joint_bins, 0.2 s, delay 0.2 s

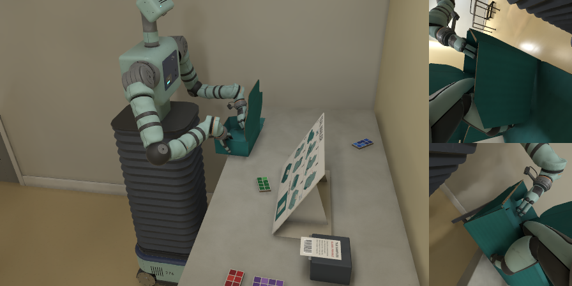R joints 24 44 -52 119 58 -62 -6, 344 -81 23, 28 -3 -96, 13 99 0, 7, tips 14 33 102, 18 52 105, 4 54 103. L joints 4 27 -19 112 72 -74 -57, 390 145 14, 50 -2 -86, 4 100 0, 17, tips 12 -22 104, 18 -47 102, 4 -55 105. Torso joints 346. Base. Camera 687 -1552 922, -24 84 -49, 97 23 -7

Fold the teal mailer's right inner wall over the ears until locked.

129 128 128 127 130 128 128 0 128 128 128 128 128 128 128 128 128 137 131 125 132 135 117 143 102 129 129 128 128 124 128 128 126 128 128 128 128 128
